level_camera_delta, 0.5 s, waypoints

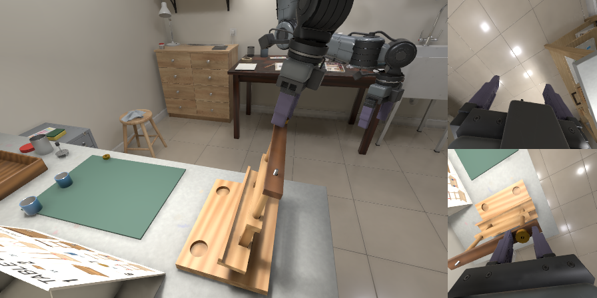R 122 212 440, -20 98 6, 51 6 86, 40. L 488 344 659, 0 100 0, -87 0 -49, 94. Base. Camera 513, -2 56 83, 100 4 0

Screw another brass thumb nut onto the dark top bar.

R502487500500501500502 L500500500 B500500500
